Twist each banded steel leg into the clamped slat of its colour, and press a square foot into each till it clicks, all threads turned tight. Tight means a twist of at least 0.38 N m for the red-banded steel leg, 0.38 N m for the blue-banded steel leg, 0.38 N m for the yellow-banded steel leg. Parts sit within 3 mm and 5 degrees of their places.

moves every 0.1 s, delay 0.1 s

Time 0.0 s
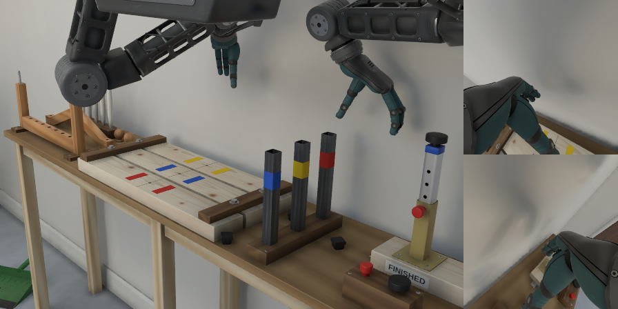C519 R574572517497599513588509453096t515488623i521606624m504606625r487607622e606514453 L502565594509599511506510401096t515512623i521394624m504394625r487393622e420557536

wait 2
Li501500500r500511501
Li502500500m501500500r500542494
Lm502500500r502564467
Lr503553448
Li501500500r503526454
Lr501503475
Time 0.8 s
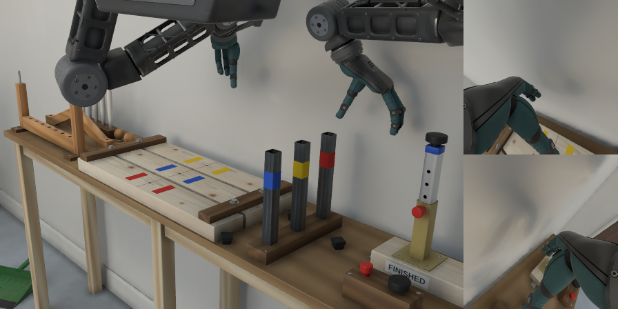C519 R574572517497599513588509453096t515488623i521606624m504606625r487607622e606514453 L502565594509599511506510401096t515512623i523394624m506394625r490460582e420557536

Lr500500491
Lr500499496
R500497500 L500497500
R500490500e500491500 L500490500e500491500
R500482500e500482500 L500482500e500482500
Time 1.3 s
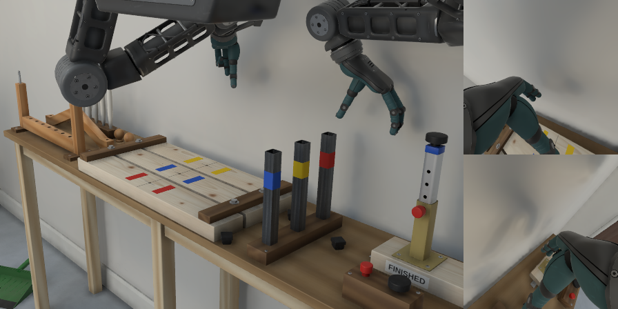C519 R573571517497599513588509453096t515488623i521606624m504606625r487607622e606512453 L502564594509599510506510401096t515512623i524395624m506394625r490460566e420556536

R500477500e500477500 L500476500e501478500
R500475500e500478500 L500475500e502480501
R500477500e500479500 L500477500e502480501
R500482500e500480500 L500482500e499479500
R500489500e499484500 L500490500e497481498
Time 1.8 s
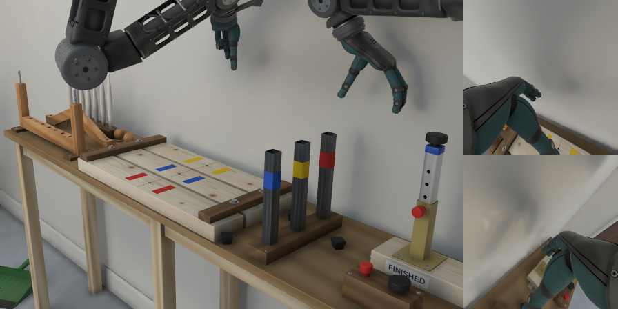C519 R574559517497599513588509453096t515488623i521606624m504606625r487607622e606500453 L502552594509599511506510401096t515512623i524395624m506394625r490460566e421544536

hold
L500500500
hold
hold
hold
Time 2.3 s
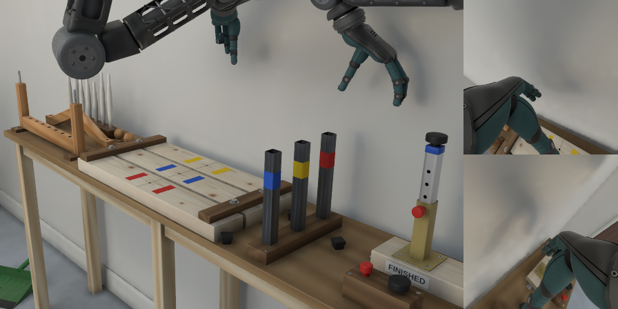C519 R574557517497599513588509453096t515488623i521606624m504606625r487607622e606499453 L502550594509599511506510401096t515512623i524395624m506394625r490460566e420542536

R490505496498497503500 L502504494498502501500t500499500m500501500
R479512491495494506500 L505508486497504502500i500502501m501500500
R468517484492490509500 L508512478495506504500t500494502i500505502m500503501r500500499
R461520477490487512500e495510501 L510514472494508505500t500496501i500504501m500504500r500501500
R457521469487486515500e495510497 L513515467494511505500t500492502i500503501m500502500r500500499
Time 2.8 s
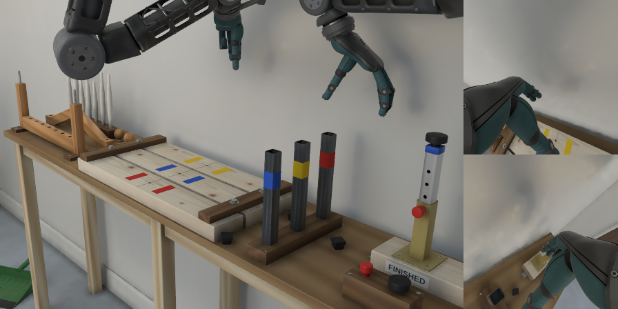C519 R561564510483599501592516464096t515488623i521606624m504606625r487607622e604503453 L505555586504600503497503400096t515508624i524399626m506396626r490460566e421542534

R457519463485485518500e494511493 L514514464494512505500t500497500i500502499m500503499r500500501
R460516457484485520500e496509488 L516512463494513505500t500494501i500502500m500502500r500499500
R465512452483487521500e502499489 L519509463495514504500t500483502i500508502m500509501r500500498
R473508446481490521500e505494482 L521505463497515503500t500497500i500501500m500503500r499500500
R480506443481493521500e503495472 L522502464498515502500t500486501i500507501m500508500r500500498
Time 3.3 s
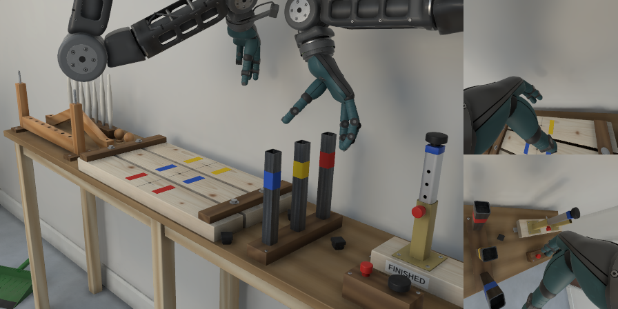C519 R540572485454582465589540478096t515488623i521606624m504606625r487607622e604505447 L514561566495600495473494404075t515494626i524404627m506404626r490460565e425543532

R486507439481498520500e501496462 L524499465499516500500t500507498i500499498m500502499r500500502
R490509438481502516500e500496460 L526496466500517499500t500504499i500500499m500503500
R489514438483505510500 L528494467502518498500i500500499m500501500
R486519440485506505500 L528493468503519497500t500494500i500503500m500506500r500500499
R481523442487504500500 L526493469503519496500t501475499i499512501m500514499r500500497e513502508
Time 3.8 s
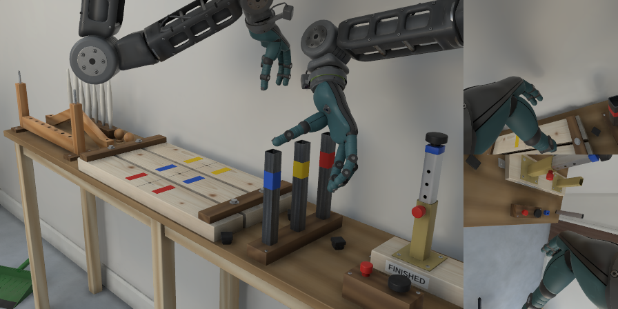C519 R532577451435553446575552459096t515488623i521606624m504606625r487607622e602504427 L528559548495600499443496418076t515498625i523406626m506408625r490460566e432545533

R477525445489501497500 L525494470503519496500t500498500i500504500m500504500r500501500
R472524448492499495500 L522497470503520497500t500502499i500501500m500501500r500500501
R468522448495497493500e483523497 L519500468503520497500i501500499
R462519450497495493500e480526500 L515504468502520497500
R458516453500494494500e475529497 L511507468501520498500t500499500i500503500m500502500
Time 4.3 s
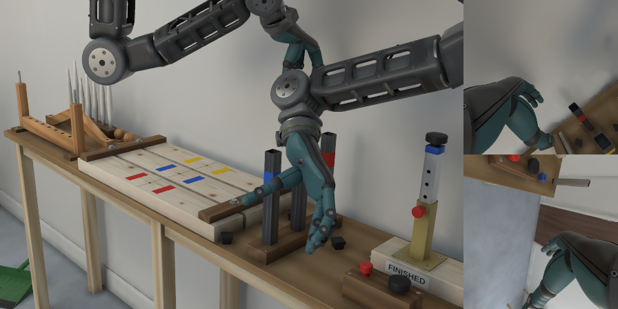C519 R516590422441550437581538455096t515488623i521606624m504606625r487607622e593515423 L540558531502600505418504444064t515492624i524413625m506413625r490460566e438546537

R454511455503493495500e467529486 L506512466499520499500t500496500i500501500
R451507457506493496500e459527474 L503516465498519501500t500487499i499505500m500507499r500500498
R449502463508494498500e456520466 L498517466498518502500t500494500i500503500m500503500r500500499
R452498470509495500500e457513465 L495518470497516502500t501482498i499510500m500509499r500500498
R461496478509497501500e465505468 L494515477497512501500t500504501i500502500m500500501r500500501
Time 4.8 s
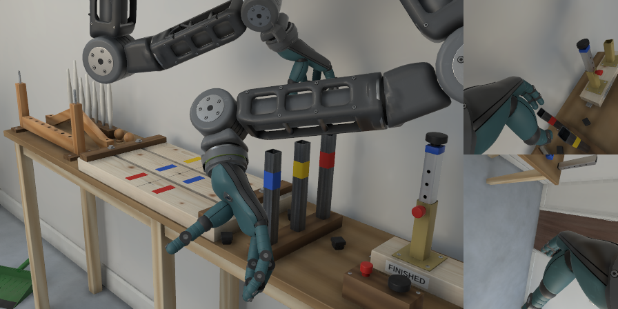C519 R491593400452560436587538469096t515488623i521606624m504606625r487607622e572528410 L541566513501600502403502475048t515482624i523418626m506419625r490460565e437546540

R471496486507499501500e473501474 L495511483498508501500t500506500
R485497493504499500500e485499485 L498506491498505501500
L499502497r500500501
R500500501 L500500501500500500500
hold
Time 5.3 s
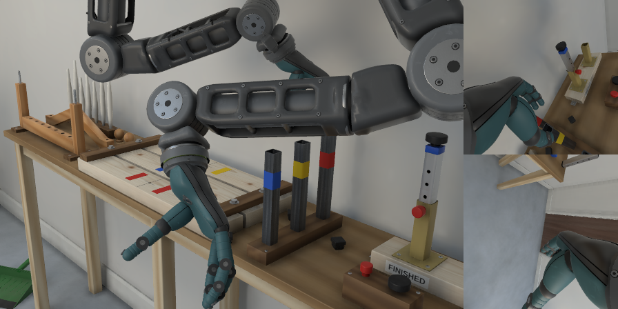C519 R483592396453564440588540474096t515488623i521606624m504606625r487607622e565528403 L540569509500600500401500483054t515488624i523419625m506419626r490460566e436545540

hold
B500500501
B500497507
B500492520
B500487535
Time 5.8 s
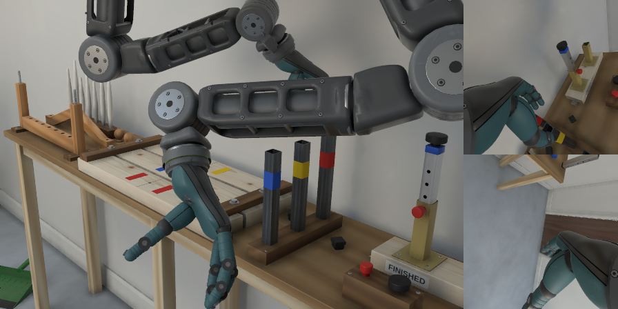C519 R486592395454564438588540476096t515488623i521606624m504606625r487607622e568528404 L540569509500600500402500480054t515488624i523419625m506419626r490460566e435545538

B500482548
B499478559
B497474567
B496472572
B495472574
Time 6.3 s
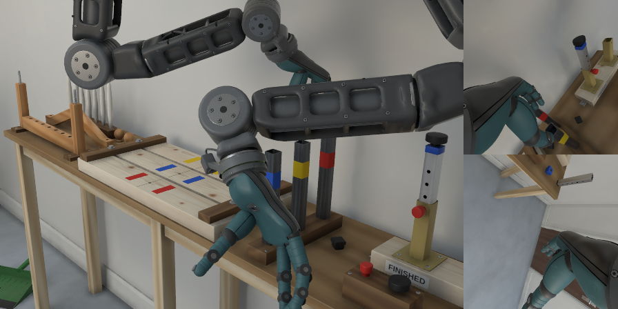C519 R513592389469564430591540496096t515488623i521606624m504606625r487607622e591528415 L540569512500600500409500459054t515488624i523419625m506419626r490460566e432545517

B493473573
B492475568
B492478561
B492482552
B493487540
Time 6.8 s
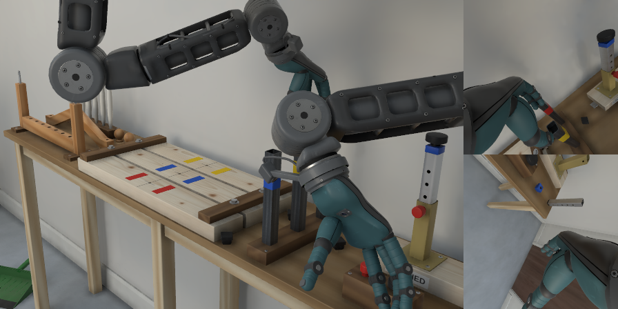C519 R542592387487564424590540518096t515488623i521606624m504606625r487607622e611528431 L539569513500600500421500438054t515488624i523419625m506419626r490460566e432545491

B495492525
B498496511
hold
hold
hold
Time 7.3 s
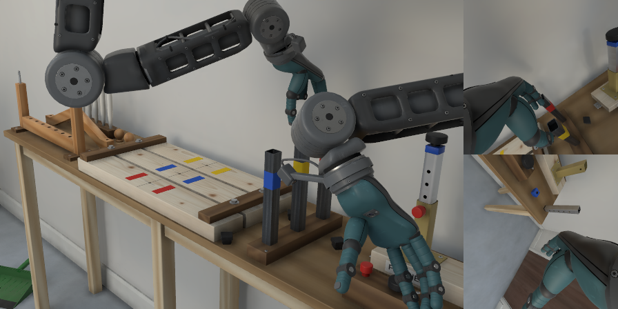C519 R547592387490564424589540523096t515488623i521606624m504606625r487607622e614528434 L538569513500600500424500434054t515488624i523419625m506419626r490460566e432545486

hold
hold
L500508501500499500500t500499500i501501500m500501500
L500517502500498500500t500498500
L500525502500497500500t500493500i500503500m500503499r500500499
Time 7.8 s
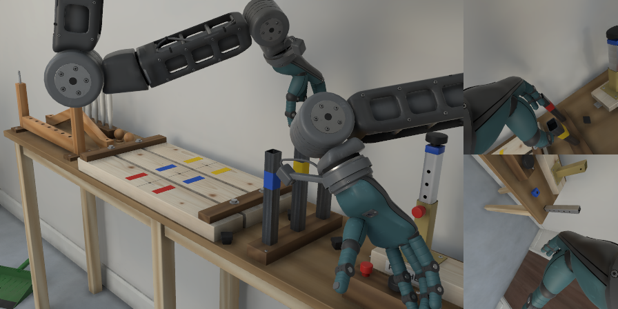C519 R547592387490564424589540523096t515488623i521606624m504606625r487607622e614528434 L538573513500600500425500433053t515487624i524419625m506419626r490460566e432545486

L500529502500497500500t500496500i500503500m500503500r500501500
L500529501t500494500i499503500m500504500r500500499
L500525501t500499500i500502500r500500501
L500520501t500495499i500503499m500503499r500499500
L499515500t500501500i500501500m500501500
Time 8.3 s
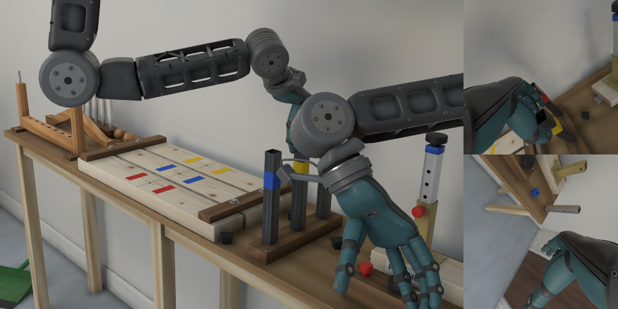C519 R547592387490564424589540523096t515488623i521606624m504606625r487607622e614528434 L538586514500600500427500431042t515481624i524423625m506424625r490460566e430545484

L499509500
L500503500
Lm500499500
Lt500495500i500506500m500506500
Lt500489500i500512500m500512500r500501500
Lt500489500i500512500m500512500
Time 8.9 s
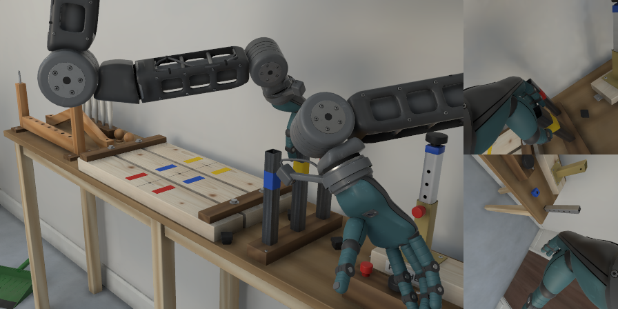C519 R547592387490564424589540523096t515488623i521606624m504606625r487607622e614528434 L538589514500600500427500431039t515480624i523427626m506427625r490459566e430545484

Lt500490500i500512500m500511500
Lt500492500i500506500m500506500
Lt500498499i500502499m500502499
Lt501489497i499504498m500504497r500499498
Lt502482494i499508497m500508496r500500497
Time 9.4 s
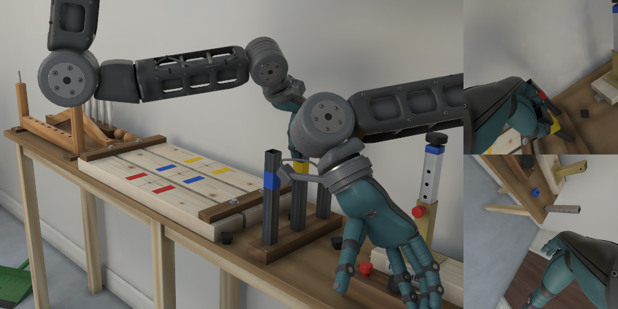C519 R547592387490564424589540523096t515488623i521606624m504606625r487607622e614528434 L538589514500600500427500431022t515473625i524436626m506436626r490460565e430545484

Lt502480494i499509497m500509496
Lt502480494i499511497m499511496r500500497
Li498511497r500500497
hold
Lr500500497
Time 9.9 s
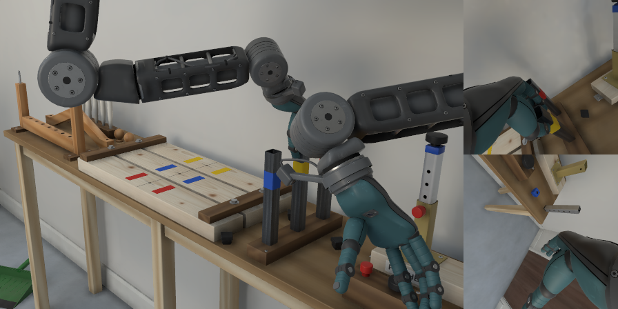C519 R547592387490564424589540523096t515488623i521606624m504606625r487607622e614528434 L538589514500600500427500431020t516472624i524437626m506437625r490460561e430545484

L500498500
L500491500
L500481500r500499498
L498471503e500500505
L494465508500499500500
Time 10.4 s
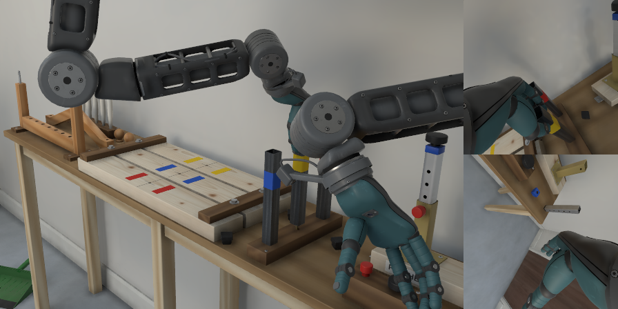C519 R547592387490564424589540523096t515488623i521606624m504606625r487607622e614528434 L538582514500600500427500431020t516472624i523437626m506437625r490459557e430545485

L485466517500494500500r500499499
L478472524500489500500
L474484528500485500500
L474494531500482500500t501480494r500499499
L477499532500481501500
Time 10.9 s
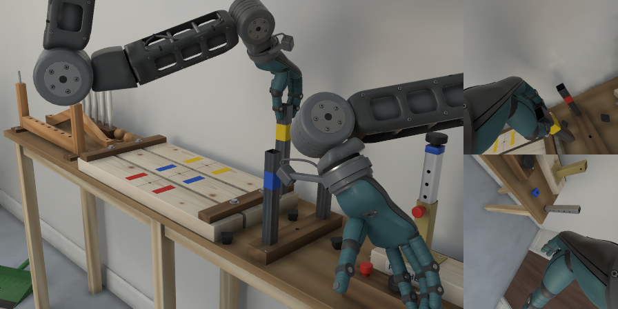C519 R547592387490564424589540523096t515488623i521606624m504606625r487607622e614528434 L526570526501600500444500417004t516462622i523443624m506443623r490458556e426544484

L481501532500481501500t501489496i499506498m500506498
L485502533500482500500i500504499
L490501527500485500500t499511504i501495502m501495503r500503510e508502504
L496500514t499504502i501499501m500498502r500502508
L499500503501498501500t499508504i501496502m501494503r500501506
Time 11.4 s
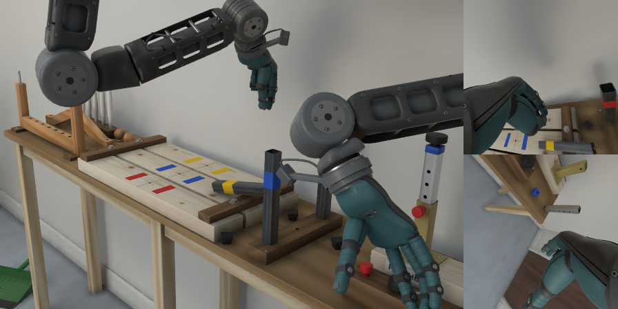C519 R547592387490564424589540523096t515488623i521606624m504606625r487607622e614528434 L519570540501600499468500405002t516461622i523443624m506444624r490460563e429545485

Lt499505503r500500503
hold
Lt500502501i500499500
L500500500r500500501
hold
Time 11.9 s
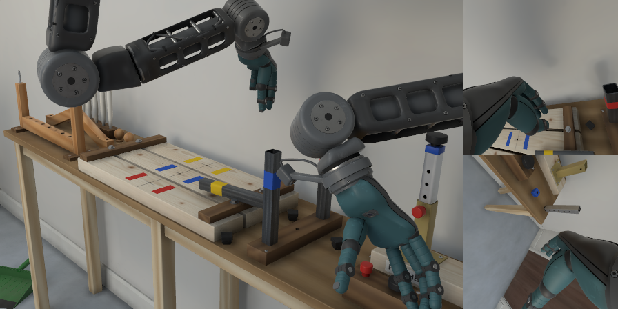C519 R547592387490564424589540523096t515488623i521606624m504606625r487607622e614528434 L519570540500600500468500405009t515466625i524441625m507441625r490460566e429545485

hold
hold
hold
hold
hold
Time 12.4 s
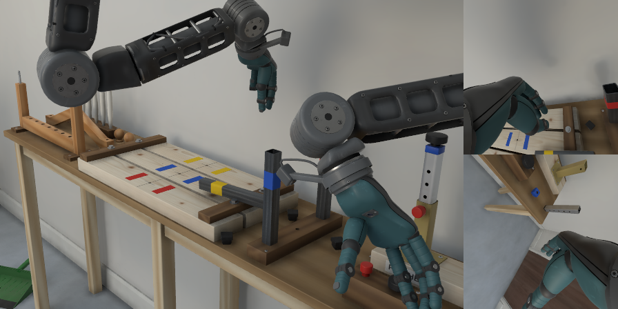C519 R547592387490564424589540523096t515488623i521606624m504606625r487607622e614528434 L519570540500600500468500405009t515465625i524441625m507441625r490460566e429545485

hold
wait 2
Li500499500
Lt500506501i500492502m499503497
Lt499521502i499476503m498514484
Lt500533501i495464501m499517465
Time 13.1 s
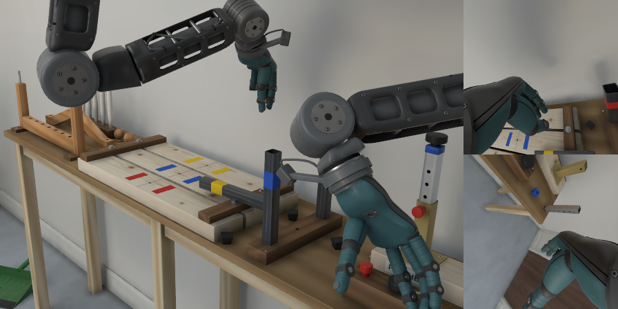C519 R547592387490564424589540523096t515488623i521606624m504606625r487607622e614528434 L519570540500600500468500405017t515472626i524432627m505446620r490460566e429545485

Lt501536499i493464497m501512460
Lt501526497i493476495m502503468
Lt500517496m500499484
hold
Li499497499m500499497
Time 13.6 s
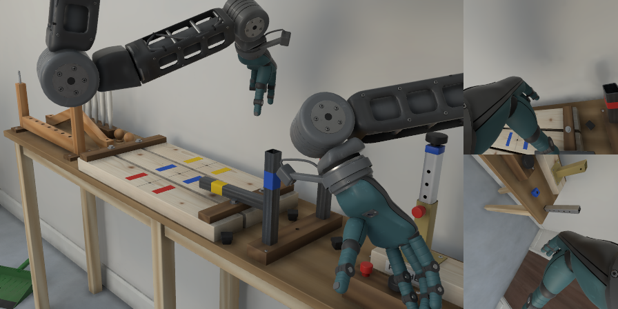C519 R547592387490564424589540523096t515488623i521606624m504606625r487607622e614528434 L519570540500600500468500405067t515510623i516398625m506458576r490460566e429545485

hold
Lt500501500
hold
hold
hold
L493507503500502500500t500498501i500502501
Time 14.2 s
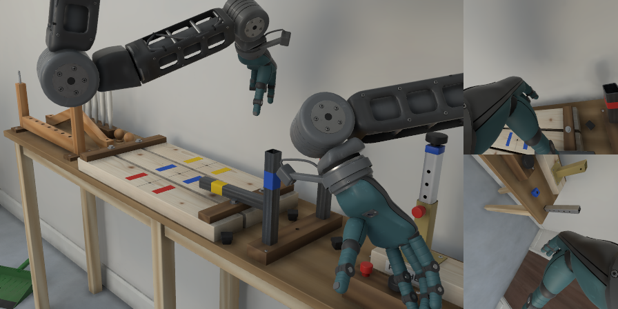C519 R547592387490564424589540523096t515488623i521606624m504606625r487607622e614528434 L519570540500600500468500405072t515512623i515395624m506457575r490460566e429545485

L486516506500505500500t500496501i500501500
L477525508500507500500t500497501i500502501
L472530510500509500500t500496501i500504501
L468533512500511500500t500496501i500507502m500500499
L466534513500512500500t500491502i500512503m500500497r500500498
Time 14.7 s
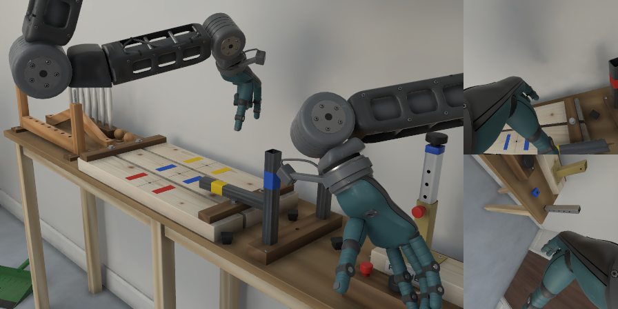C519 R547592387490564424589540523096t515488623i521606624m504606625r487607622e614528434 L507583545500600500455500411064t515507624i515400625m506457575r490460566e412539487

L465534513500512500500t500491500i500511500m500500499r500500501
L465532514499512499500t500490499i500509499m500500501r500500501
L467530513499511499500t500493499i500505498r500500501
L472529512500509500500t500492499i500508499
L483525506500506500500t500488500i500510500
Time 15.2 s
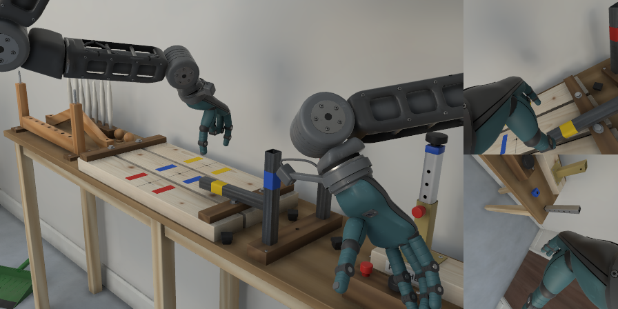C519 R547592387490564424589540523096t515488623i521606624m504606625r487607622e614528434 L489600552500600500437500422044t515494624i515414625m506457574r490460566e395528494

L493519502i500506500
L498511500t500496500i500505500
Lt500498500
Li500504500m500500499
Lt501491499i501510499m500500497r500500498
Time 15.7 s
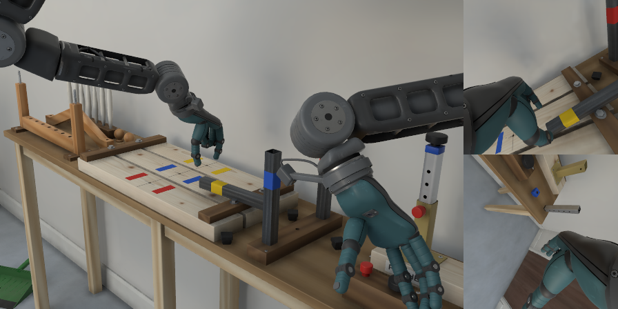C519 R547592387490564424589540523096t515488623i521606624m504606625r487607622e614528434 L487606552500600500436500424030t515485624i515423625m506457574r490460566e395528495

L500501500t500498500i500502500m500500499r500500499
L500507501i499498500m500500501r500500501
L500514502500501500500r500500501
L501518502t500501500e506504503
L501519501i500500501e507505501
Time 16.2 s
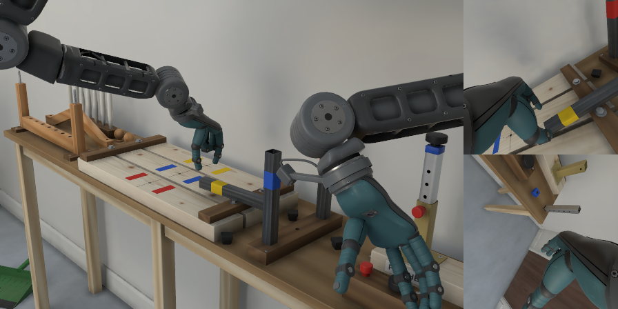C519 R547592387490564424589540523096t515488623i521606624m504606625r487607622e614528434 L487611553500600500435500424027t515483624i515424625m506457574r490460566e397529495

L501519500i500501500e507506499
L500518499t500498500e507506498
L499516500t500499500e507505498
L500514500e506504498
L500509500e504503499
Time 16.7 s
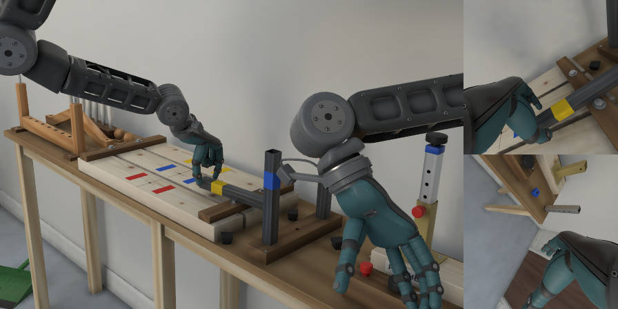C519 R547592387490564424589540523096t515488623i521606624m504606625r487607622e614528434 L487620553500600500435500424026t515481624i515425625m506457574r490460566e401532495

Le501501499
L500500500
Lt500494500i500506500
Lt500488500i500512500
hold
Li501508500
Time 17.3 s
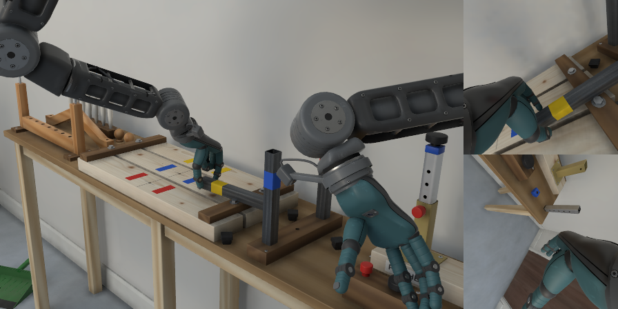C519 R547592387490564424589540523096t515488623i521606624m504606625r487607622e614528434 L488621553500600500435500424015t515474624i515432625m506457574r490460566e401532494

Lt500497499i501504499m500500499
Lt500493498i501508498m500500497r500500497
Lt501490497i501510497
Lm500500497r500500497
Lt501489497i502511497m500500497r500500497
Lm500500497r500500497
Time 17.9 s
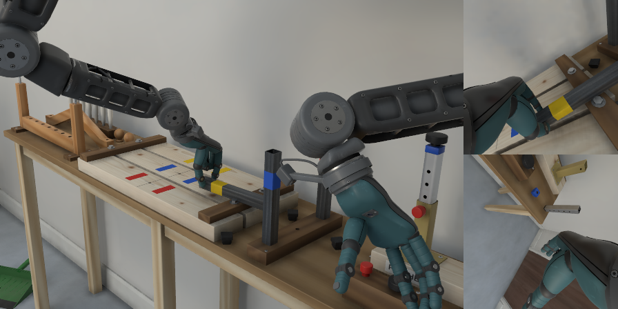C519 R547592387490564424589540523096t515488623i521606624m504606625r487607622e614528434 L487621553500600500435500424010t515471624i515436625m507456571r490460562e401532494

Lm500500497
L500498500m500500497r500500497
L500489500
L500479500m500500497r500499497
L500471499
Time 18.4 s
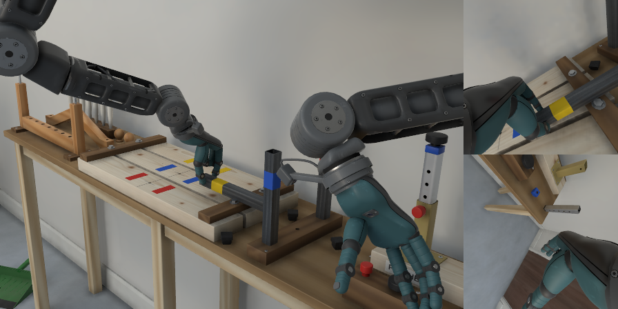C519 R547592387490564424589540523096t515488623i521606624m504606625r487607622e614528434 L488616553500600500435500424010t516471624i516435625m507456566r490459558e399531495

L502468498m500500497
L505467496m500499498r500499499
L508468494
L510470492e497497502
L512471490m500499499r500499499e499499501
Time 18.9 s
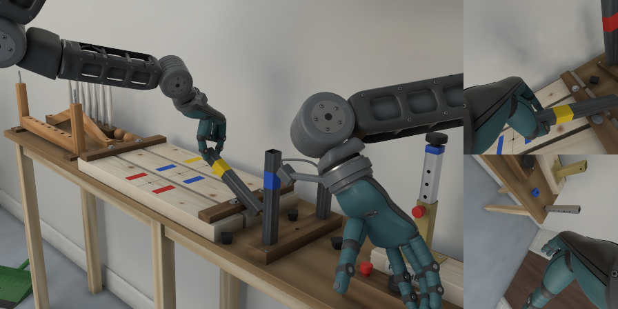C519 R547592387490564424589540523096t515488623i521606624m504606625r487607622e614528434 L491599550500600500435500424011t516471624i516435625m507455563r490458556e395528495

L515473488e503502498
L518475485e507505496
L519477484e509508496
L520479483e512510495
L521480483e514511494
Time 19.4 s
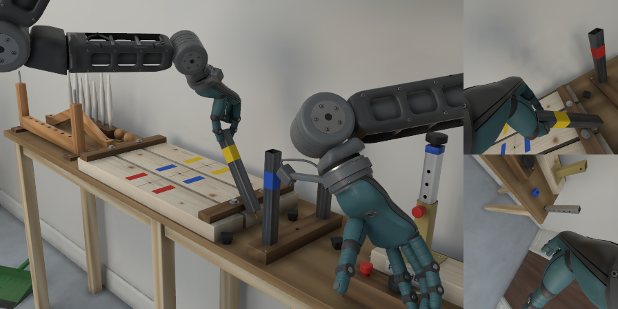C519 R547592387490564424589540523096t515488623i521606624m504606625r487607622e614528434 L500587542500600500435500424011t516471624i516435625m507455562r490457556e399531493

L521480483e515510494
L517479486e513509496
L513477489
L510476492
L508476494
